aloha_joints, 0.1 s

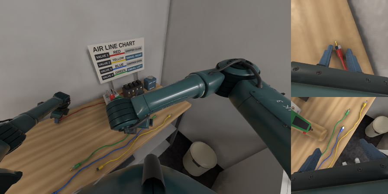R joints 96 1 -96 115 -113 98 -61, 359 51 209, 50 -7 -86, -9 -100 3, 102. L joints 52 49 -56 46 -143 79 -80, 489 620 18, -10 53 -84, 98 19 0, 36. Torso joints 505. Base. Camera 114 4 562, 76 4 -65, 5 -100 0
[0.903, 0.853, -0.982, 0.798, -2.491, 1.385, -1.391, 0.32, 1.674, 0.011, -1.682, 2.014, -1.969, 1.716, -1.070, 0.93, 0.505, 0.000, 0.000, 0.000]

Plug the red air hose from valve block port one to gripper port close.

[0.891, 0.859, -0.984, 0.811, -2.489, 1.372, -1.395, 0.00, 1.674, 0.011, -1.682, 2.014, -1.969, 1.716, -1.070, 0.93, 0.505, 0.000, 0.000, 0.000]
